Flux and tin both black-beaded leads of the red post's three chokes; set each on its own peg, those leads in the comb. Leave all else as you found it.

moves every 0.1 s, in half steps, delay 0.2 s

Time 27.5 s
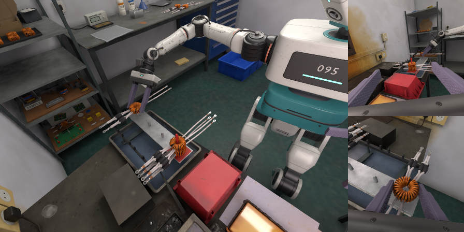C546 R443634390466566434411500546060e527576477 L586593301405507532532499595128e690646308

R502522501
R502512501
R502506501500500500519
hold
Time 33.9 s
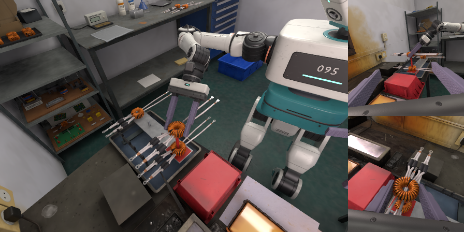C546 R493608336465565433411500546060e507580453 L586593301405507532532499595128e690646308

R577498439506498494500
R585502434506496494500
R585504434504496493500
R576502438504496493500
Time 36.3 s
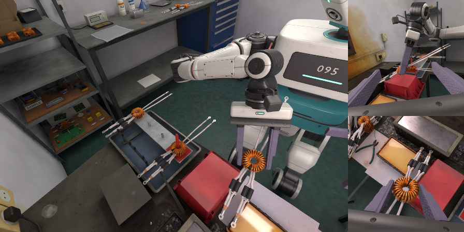C546 R551614305506593464405516526060e505582384 L586593301405507532532499595128e689646308

R537510495515490490500
R525518495508494493500
R514526496505498496500
R505524498
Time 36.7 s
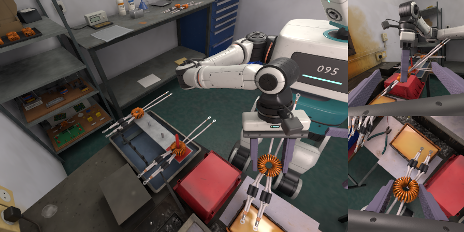C546 R559617304516596476404521521060e508583376 L586593301405507532532499595128e689646308

R502518501501498498500
R499510502
hold
R500502500
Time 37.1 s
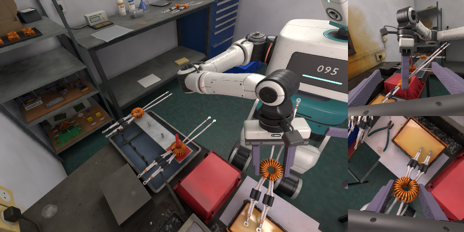C546 R560622304517596477404522520060e508585377 L586593301405507532532499595128e689646308

hold
hold
hold
R494480494
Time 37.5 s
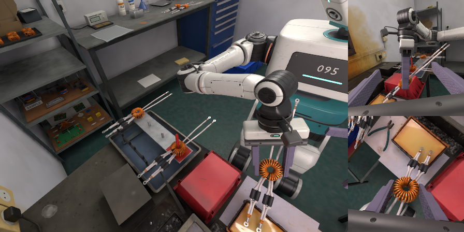C546 R560622304517596477404522520060e508586377 L586593301405507532532499595128e689646308

R486458488
R474438480
R460432477
R439444475
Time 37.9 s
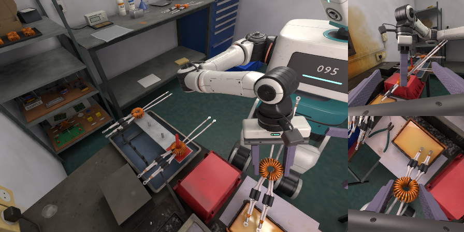C546 R558616302518596478405522520060e509581375 L586593301405507532532499595128e689646308

R421464474
R409482475499502502500
R404494476
R406504477
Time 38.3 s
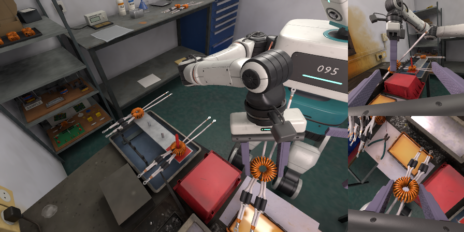C546 R543606296518596478405523520060e510576374 L586593301405507532532499595128e689646308

R415512478
R434528479
R454542480
R473550483
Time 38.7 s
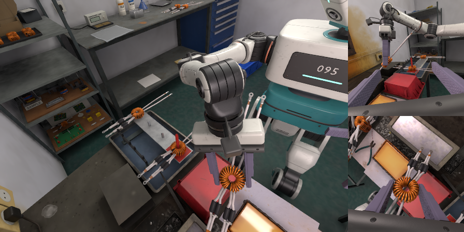C546 R522609290518596478405522520060e510575374 L586593301405507532532499595128e689646308

R482548486
R489540490
R493528492500500500500
R497514496
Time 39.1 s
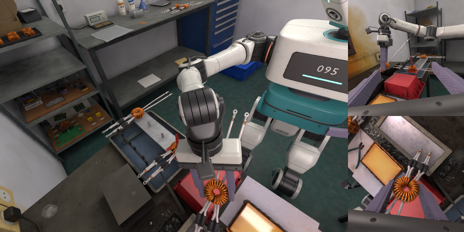C546 R518619287517596478405522520060e510579373 L586593301405507532532499595128e689646308

hold
hold
hold
hold
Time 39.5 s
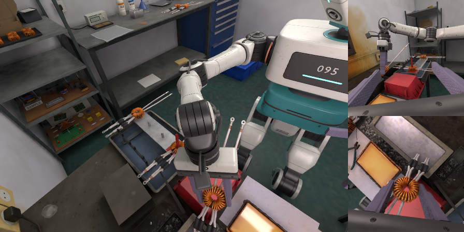C546 R517622286517596478405522520060e511580373 L586593301405507532532499595128e689646308

hold
hold
hold
hold
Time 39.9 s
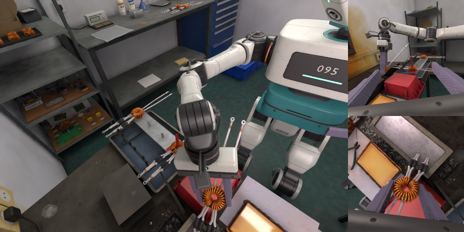C546 R517621286517596478405522520060e511580373 L586593301405507532532499595128e689646308

hold
hold
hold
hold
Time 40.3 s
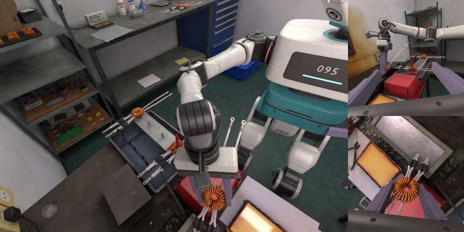C546 R517621286517596478405522520060e511580373 L586593301405507532532499595128e689646308

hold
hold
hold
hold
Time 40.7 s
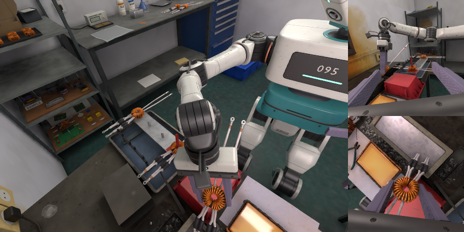C546 R517621286517596478405522520060e511580373 L586593301405507532532499595128e689646308

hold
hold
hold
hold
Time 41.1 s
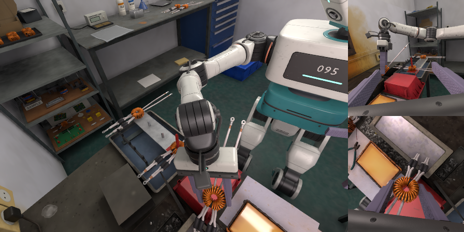C546 R517621286517596478405522520060e511580373 L586593301405507532532499595128e689646308

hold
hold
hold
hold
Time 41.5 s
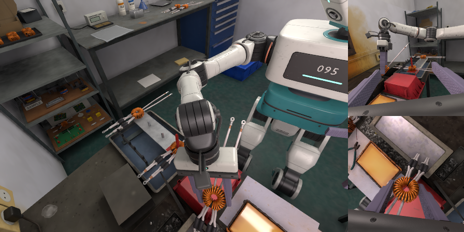C546 R517621286517596478405522520060e511580373 L586593301405507532532499595128e689646308

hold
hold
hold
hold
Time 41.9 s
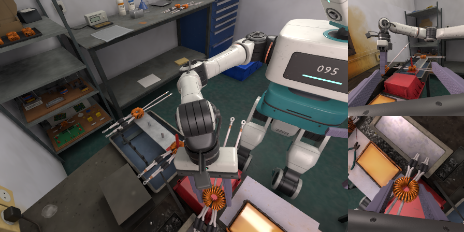C546 R517621286517596478405522520060e511580373 L586593301405507532532499595128e689646308

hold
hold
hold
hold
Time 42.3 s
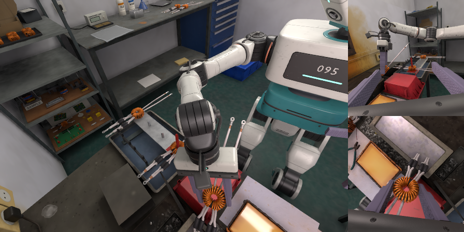C546 R517621286517596478405522520060e511580373 L586593301405507532532499595128e689646308

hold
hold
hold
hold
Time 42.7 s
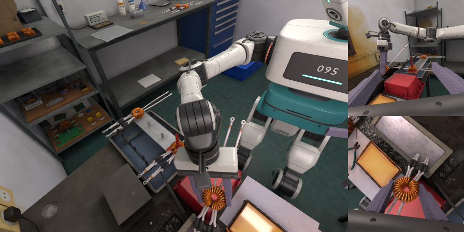C546 R517621286517596478405522520060e511580373 L586593301405507532532499595128e689646308

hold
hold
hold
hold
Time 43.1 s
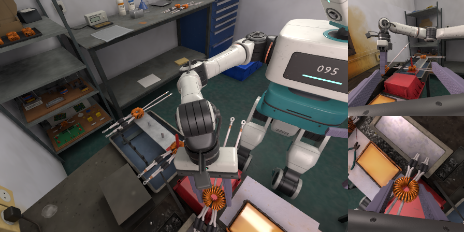C546 R517621286517596478405522520060e511580373 L586593301405507532532499595128e689646308

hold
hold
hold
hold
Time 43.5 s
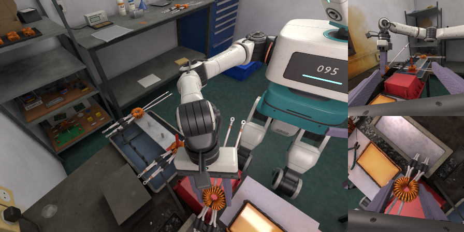C546 R517621286517596478405522520060e511580373 L586593301405507532532499595128e689646308

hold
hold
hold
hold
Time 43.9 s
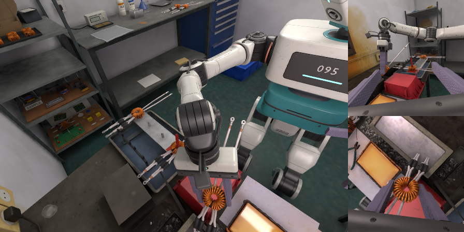C546 R517621286517596478405522520060e511580373 L586593301405507532532499595128e689646308

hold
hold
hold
R503476504497500501500
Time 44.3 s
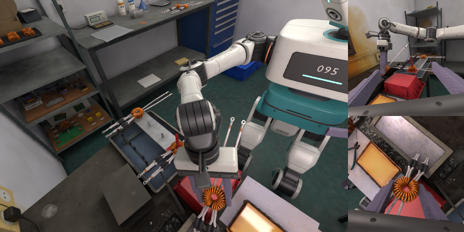C546 R517621286517596478405522520060e511580373 L586593301405507532532499595128e689646308

R505450507496500503500
R507430513494500503500
R509426518493500505500
R502438526490504506500
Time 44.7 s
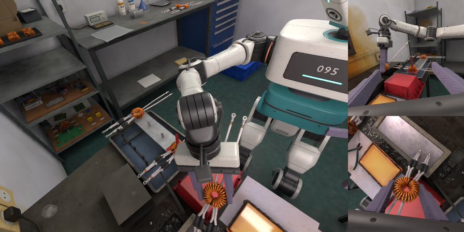C546 R518614287516596476404521520060e510577374 L586593301405507532532499595128e689646308

R496460534486508509500
R484486548483512511500
R477504560481516515500
R475510568479520518500
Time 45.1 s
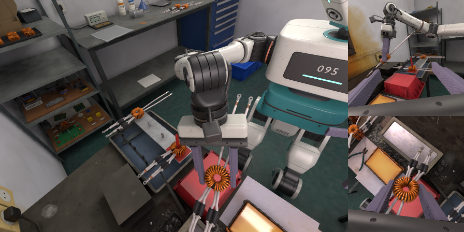C546 R518603294508594466404517523060e504576386 L586593301405507532532499595128e689646308

R475510573477520517500
R474510575477520517500
R471510577477518517500
R462510581480516517500
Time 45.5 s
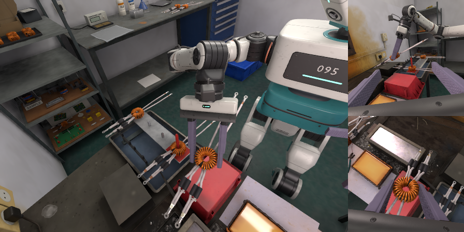C546 R511605309490586450407509535060e498581410 L586593301405507532532499595128e689646308

R449508588484512514500
R440504588487508511500
R433502584491506509500
R429502583494502508500
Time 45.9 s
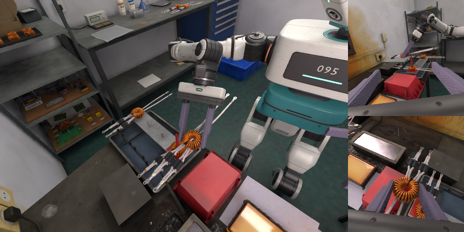C546 R501608327474575439410505544060e501583440 L586593301405507532532499595128e689646308

R428502582495500509500
R428504582496502507500
R428510580496502507500
R430522576495502504500e559476560
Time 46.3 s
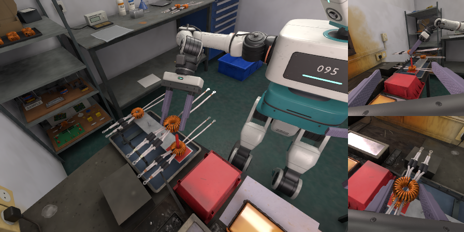C546 R483609347469570435411502545060e514576464 L586593301405507532532499595128e689646308

R435536572495502504500e549486544
R440548566
R449556559
R458558550501500503500
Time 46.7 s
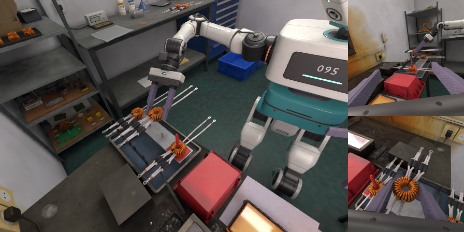C546 R470615361466566433411501546060e525571475 L586593301405507532532499595128e689646308

R466554539
R476540528
R485528519
R493514510
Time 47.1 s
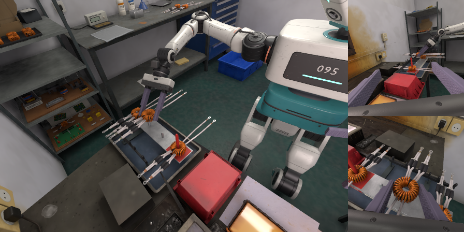C546 R461627371466566433411500546060e527571476 L586593301405507532532499595128e689646308

hold
hold
hold
hold
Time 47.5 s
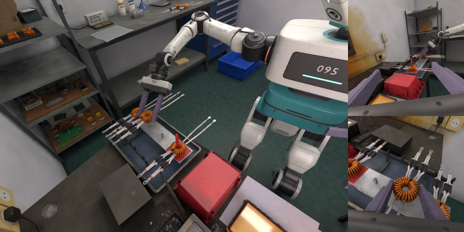C546 R459630373465566434411499546060e527571476 L586593301405507532532499595128e689646308

hold
hold
R500512500498500499500
R502528501
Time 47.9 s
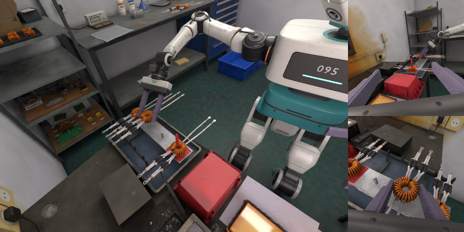C546 R459630373466566434411499546060e527571476 L586593301405507532532499595128e689646308

R502536501
R503532499499500502500
R500526500
R502522501
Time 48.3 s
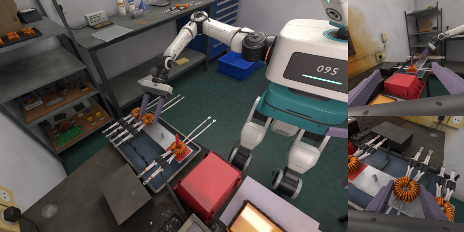C546 R459636372466566433411500546060e526571475 L586593301405507532532499595128e689646308

R502512501
R500506500500500500519
hold
hold
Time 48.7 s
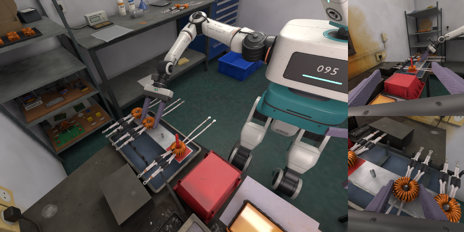C546 R459640372465565433411500546060e525571475 L586593301405507532532499595128e689646308

hold
hold
hold
hold
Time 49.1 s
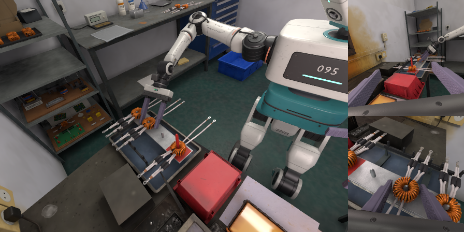C546 R459640372465565433411500546079e525571475 L586593301405507532532499595128e689646308

hold
R504478502
R508450502
R518430496
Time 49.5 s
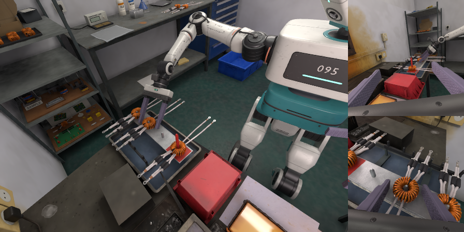C546 R460640373466566433411500546079e526571475 L586593301405507532532499595128e689646308

R528424485500500500505e517496511
R542430463e506502506
R554440445
R564446434
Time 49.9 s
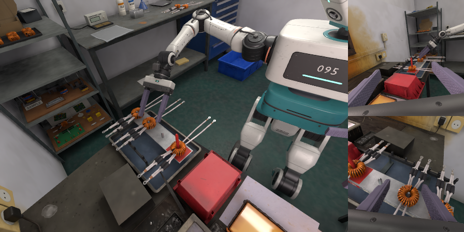C546 R466623369465565433411500546079e529570478 L586593301405507532532499595128e689646308

R566450431
R568462427497498501500
R569476425
R563490432498500499500
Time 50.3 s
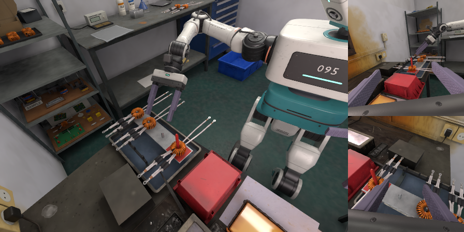C546 R481612354465565433411499545084e523571473 L586593301405507532532499595128e689646308

R551500441
R539504457
R527504471
R512502486
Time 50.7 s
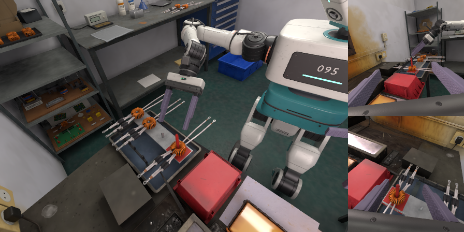C546 R492611343465565432411500546084e513577462 L586593301405507532532499595128e689646308

R505502496
hold
R500500500
hold
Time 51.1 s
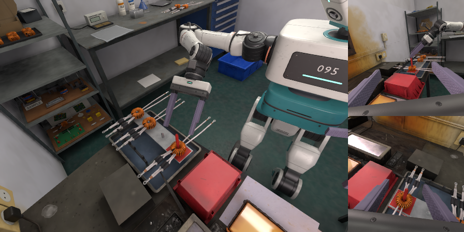C546 R495612340465565432411500546084e511578460 L586593301405507532532499595128e689646308

hold
R498518499
R496540498
R496558495
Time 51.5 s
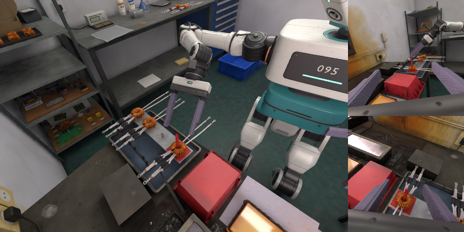C546 R494612340465564432411500545084e511578460 L586593301405507532532499595128e689646308

R494570494
R492574494
R492570494
R494560494
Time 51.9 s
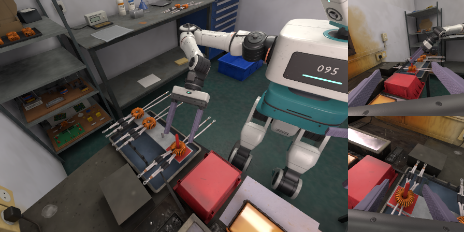C546 R493628339465565432411500545084e511579459 L586593301405507532532499595128e689646308

R496548495
R497536496
R498524499
R500512500
